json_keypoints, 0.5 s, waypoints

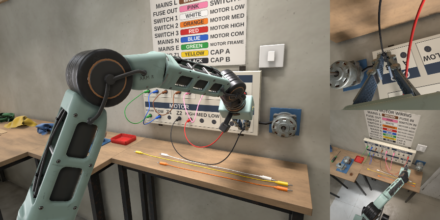R 700 -216 155, 77 -1 -64, 1 100 0, 11. Base. Camera -86 -352 412, 83 50 -23, 50 -86 -6
{"arm": {"points": [607.2, -214.8, 231.5, 699.5, -231.0, 155.0, 699.9, -200.4, 155.1]}, "base": [0.0, 0.0, 0.000]}

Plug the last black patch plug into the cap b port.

{"arm": {"points": [623.7, -213.5, 233.6, 715.2, -226.4, 156.4, 715.8, -206.2, 156.3]}}
